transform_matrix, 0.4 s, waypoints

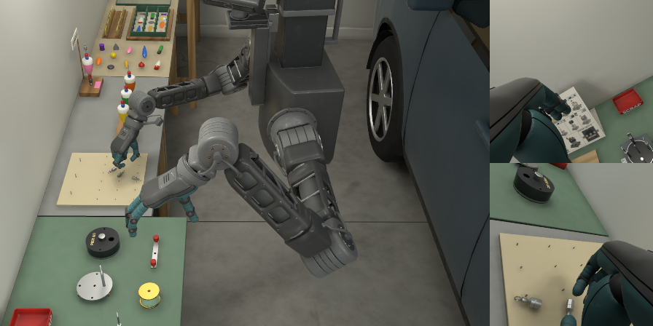R 497 -229 56, -1 1 -100, 75 67 0, 15, tips 17 25 107, 17 67 108, 6 43 74, -10 40 66. L 382 529 552, 0 0 -100, -100 0 0, 96, tips 15 12 123, 21 -106 124, 4 -106 125, -13 -107 122. Base. Camera 375 1339 1389, -14 -75 -65, -99 15 4
right matrix: -0.666 0.746 -0.010 0.497 0.746 0.666 0.007 -0.229 0.012 -0.003 -1.000 0.056; gripper: 0.015; thumb: 0.017 0.025 0.107; index: 0.017 0.067 0.108; middle: 0.006 0.043 0.074; ring: -0.010 0.040 0.066
left matrix: -0.001 -1.000 0.000 0.382 -1.000 0.001 0.001 0.529 -0.001 0.000 -1.000 0.552; gripper: 0.096; thumb: 0.015 0.012 0.123; index: 0.021 -0.106 0.124; middle: 0.004 -0.106 0.125; ring: -0.013 -0.107 0.122
base: 0.000 0.000 0.000

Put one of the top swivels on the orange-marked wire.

right matrix: -0.665 0.747 -0.005 0.497 0.747 0.665 0.005 -0.227 0.007 -0.001 -1.000 0.036; gripper: 0.011; thumb: 0.017 0.028 0.106; index: 0.017 0.064 0.107; middle: 0.006 0.044 0.074
left matrix: -0.001 -1.000 0.000 0.382 -1.000 0.001 0.000 0.529 0.000 0.000 -1.000 0.551
